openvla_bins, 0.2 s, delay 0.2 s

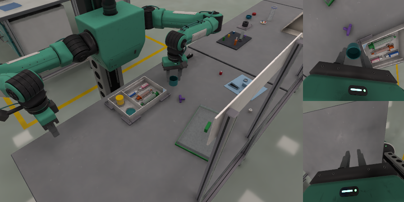R -344 103 706, 3 70 71, -70 -49 51, 23. L 110 -113 1008, 3 69 72, -99 14 -9, 45. Base. Camera 749, -3 -70 -71

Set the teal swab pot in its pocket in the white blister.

128 128 128 128 128 128 54 97 142 116 130 145 145 101 128 128 128
